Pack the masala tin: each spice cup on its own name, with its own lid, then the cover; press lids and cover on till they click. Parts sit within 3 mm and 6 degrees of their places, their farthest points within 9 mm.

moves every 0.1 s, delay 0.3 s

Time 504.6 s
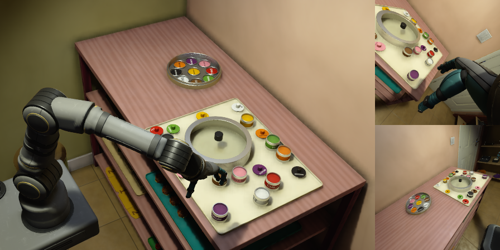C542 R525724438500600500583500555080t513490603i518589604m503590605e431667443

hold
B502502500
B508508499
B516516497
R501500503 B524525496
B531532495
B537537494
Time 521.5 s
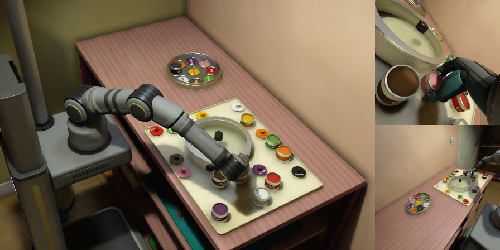C542 R560773495508598515544483588042t513513604i518568605m503568605e483702496

R500451504t504530491i497479496m500489498
R497455521t504523495i498485498m500492499
R493466541t503514498i499490499m500495499e487468524
R490481557t502510499i499492500m501496500
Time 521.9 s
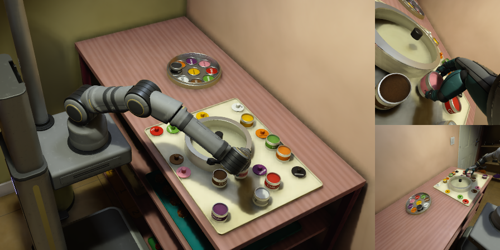C542 R560764495508598515544483588042t512513604i519568605m503568605e482699497

R488491563t501508499i499494499m501497499
R488497565t500507500i499495500m501498500
R488499566t500510499
R488500566t501518497i499490499m500496499
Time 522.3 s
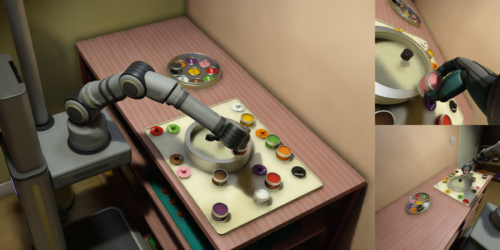C542 R558752509508598515544483588044t514511605i518568606m503568605e477688504

R488500566t502529493i499482497m500491498
R488500565t503538487i499474494m500487497
R488499566t503536488i500476494
R488499566t502532491i500478495m501489498
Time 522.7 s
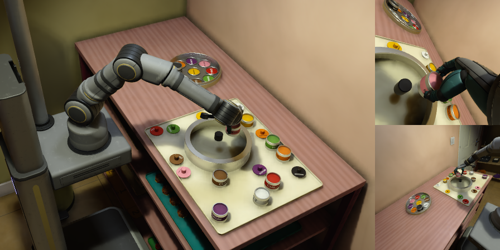C542 R555752533508598515544483588044t514512605i518568606m503569605e472680513

R488499566t501526493i499482496m501491498
R488499565t501520496i499487498m501493499
R488499565t500515497i499490498m500495499
R488499565t500512498i500492499m500497499
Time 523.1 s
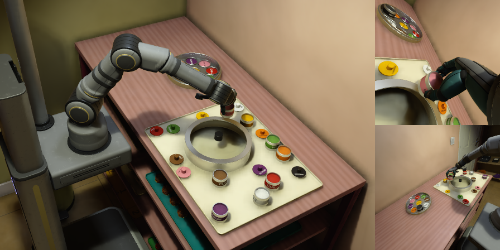C542 R551752557508599515544483588042t514513605i518567606m503568605e469676521

R488500566t500509499i500494500m500497500
R489500566t500508500i500495500m500498500
R489499566t500513498i499492499m500496499
R488499565t501521496i499487498m500493499
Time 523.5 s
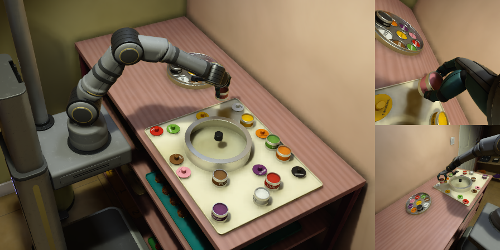C542 R548752581508599515544483588044t513512604i518568605m503569605e468676528

R488499565t502531492i499480496m501490498
R488499565t503533490i499478495m501489497
R489499565t502531491i499480496m501490498
R489499565501500500500t502527493i499482497m500491498
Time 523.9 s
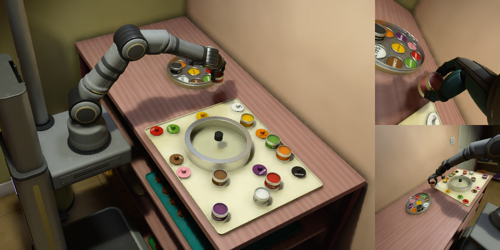C542 R544752605508599515544483588043t513512605i518568605m503568605e470678537

R488500565t501521496i500486498m500493499
R488499565t501516497i500489499m500495499
R488500565t501512498i500492499m501496499
R489504563t500510499i499494500m501497500
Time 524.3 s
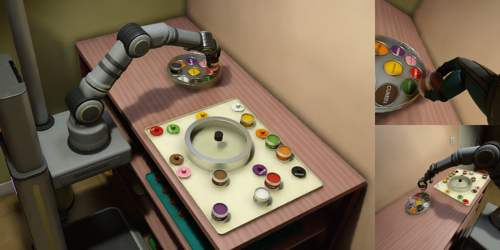C542 R541752629508599515544483588043t513513605i517568605m503568605e471684549

R490511557t500508499i499495499
R493519541t501513498i499492499m500496499
R496523524t501521496i500487498m500493498
R499517510t502530492i500481496m500490497
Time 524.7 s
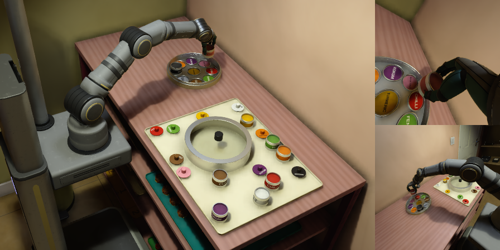C542 R538753653507599515544483588044t513511605i518568606m504569605e471695565

R500509503t502532491i499479496m500489498
Rt502530492i499481496m500490498
Rt502527493i499483497m501491498
Rt502522495i500486498m501493499
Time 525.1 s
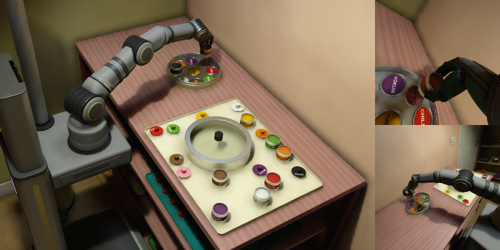C542 R536760662508598516544483588043t513512604i518567605m503568605e472708572

Rt501517497i500489499m501495499
Rt501513498i499492499m500496499
R501498498t501510499i499494500m500497500
R501498497t501508499i499495500
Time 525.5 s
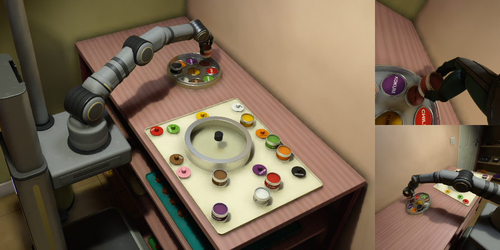C542 R536761662508598516544482588043t513512604i518568605m504568605e472708573

Rt501511499i500493500
Rt501518497i499488499m500494499
Rt502527494i499482497m500490498
Rt502531491i499479495m500489497
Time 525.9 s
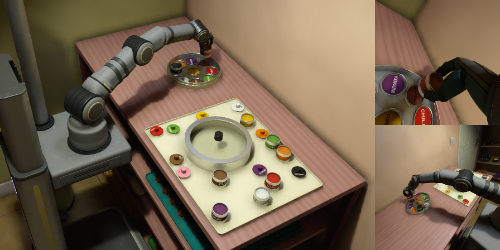C542 R536760662508598516544482588044t513512605i518568606m503569605e472708572

Rt502530492i500480496
R500506499499500501500t501524494i500484497m501492498
R500517499497500502500t501520496i499487498m501494499
R500525498496500502500t500516498i499491499m501495500
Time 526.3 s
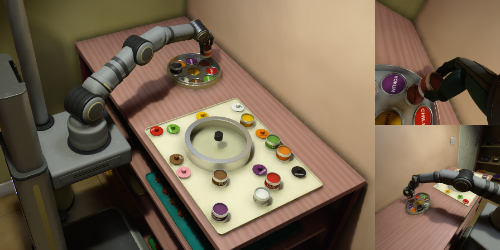C542 R536760662508598516544482588042t513512605i518567605m503568605e472708572

R500525499t500512498i499493499m500497499
R501520499t500509499i500495500m500497500
R501514499t500508499i500496499m500498499
R501509499t500504500i500497500m500499500
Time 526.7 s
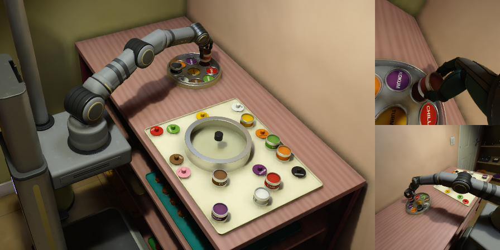C542 R536767661506599512544486589043t513512605i518567605m503568605e472711573

R500505499t500501500i500499500m500499500
R500502499t500499500i500501500m500501500
Rt500499500i500501500m500501500
Rt500498500i500502500m500502500
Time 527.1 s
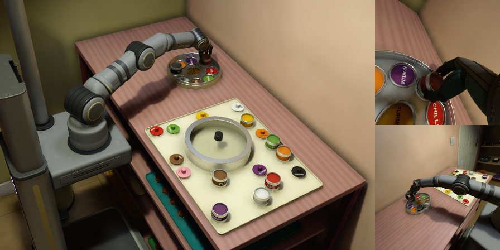C542 R536772661506599512544487589045t513511605i518568605m503569605e473714574

Rt500497500i500502500m500503500
Rt500494500i500506500m500507500
Ri500504500m500508500
Rt500497500i500502500
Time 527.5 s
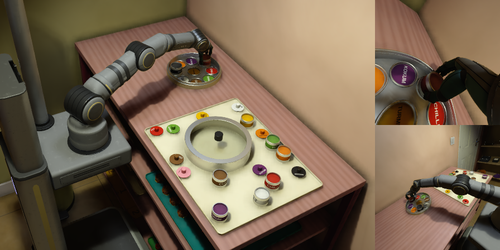C542 R536773661506599512544487589049t513509605i518570605m503571605e473714574

Rm500502500
R500493499m500497500
R500482499
R504475490t500498500i500502500m501500500
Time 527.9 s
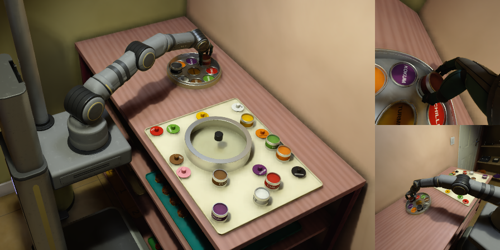C542 R536773661506599512544487589059t513504605i518574606m503578605e473714574

R511476474499500500500m500501500
R519482457499500501500
R522489447498500501500e507466474
R524495443498500501500
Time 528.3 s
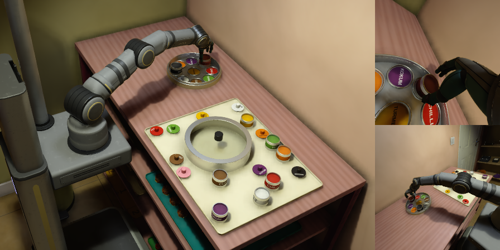C542 R537767660506599512544487589060t513503605i518575606m504576605e473712573

R525498442497500501500
R526499441
R525499442497500502500
R525499442
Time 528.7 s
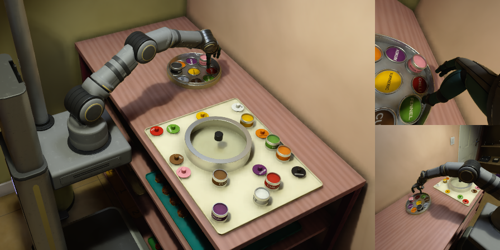C542 R544763641505599510544489589061t513502605i518576606m503576605e475699564

R525500442497500501500
R525499442498500501500
R525500442497500501500
R525499442
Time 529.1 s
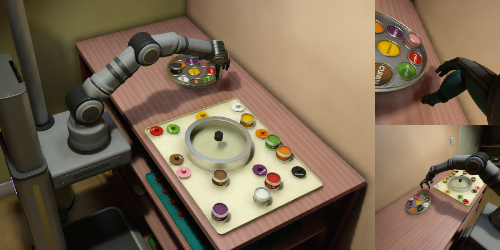C542 R552763619504600507544492589061t513502605i518576606m503576605e479694553

R525500442497500501500
R525500442
R525500442497500501500
R525501443498500502500
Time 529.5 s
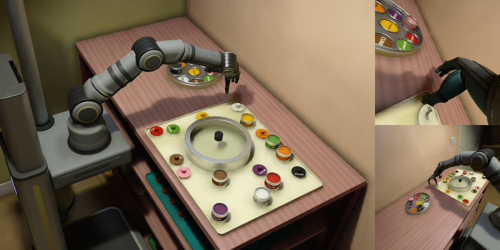C542 R561763598503600504544495589061t513502605i518576606m503576605e482692544

R524502444498500502500
R521505451498500501500
R516508462
R510508476
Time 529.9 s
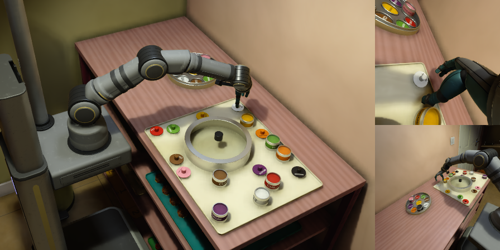C542 R569763577501600502544498590061t513502605i518576606m503576605e486694535

R505505488499500500500
R502501496
hold
hold
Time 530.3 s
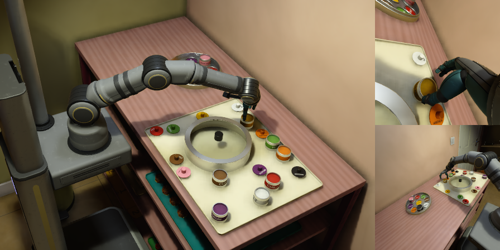C542 R574766564500600500544500590061t513502605i518576606m503576605e489699530

hold
hold
R500500501
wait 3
R499509500e501502503
R499517499t500502500i500498500m500497500e502504503
R499519499t500507500i500492500m500492500
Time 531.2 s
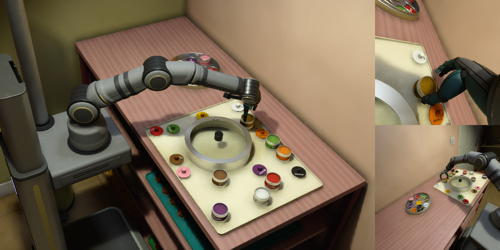C542 R574766564500600499544500590061t513502605i518576606m503576605e490700530

R500515499t500501500i499500500m500499500
R500508500t500515499i499491499m500495499
Rt500501500i500498500m500497500
Rt500497500i500496500m500495500
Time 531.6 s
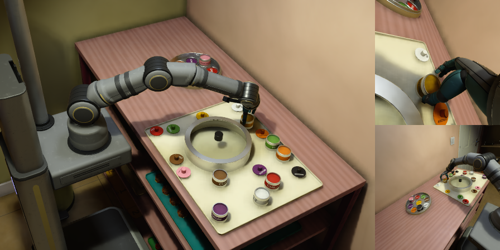C542 R574771563500600499544500590056t513505605i518573606m503573605e490701530

Rt501510499i500492500
Rt503535491i500478496m500490498
R500498499t505551477i499467489m501484495
R500491500t506550476i499465487m501483495
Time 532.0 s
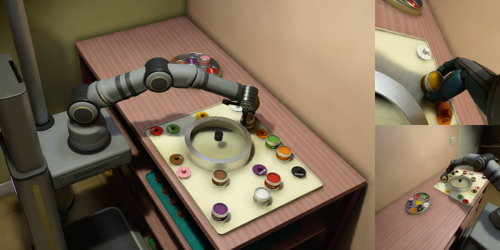C542 R574773563500600500544500590048t513508605i518569605m503569605e491702530

R498481502t505543482i500469491m501486496
R492470512t503537487i502474493m501489497
R485465523t502529491i500479495m500492498
R476469537t501522495i500485497m500495499
